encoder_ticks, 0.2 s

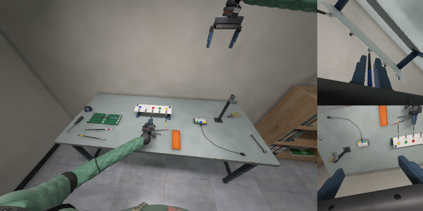R joints 124 47 -107 92 -67 97 -136, 800 -298 741, 0 0 -100, 0 100 0, 110. L joints 19 31 -55 98 -57 -45 126, 790 104 117, 99 -11 -7, 5 86 -51, 16. Torso joints 915. Camera 147 1 881, 74 3 -67, 4 -100 0
3461,2578,826,3097,1285,3152,496,110,2267,2402,1417,3162,1397,1541,3477,16,915

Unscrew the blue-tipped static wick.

3462,2578,826,3098,1285,3153,496,110,2326,2424,1332,3165,1438,1459,3157,16,914
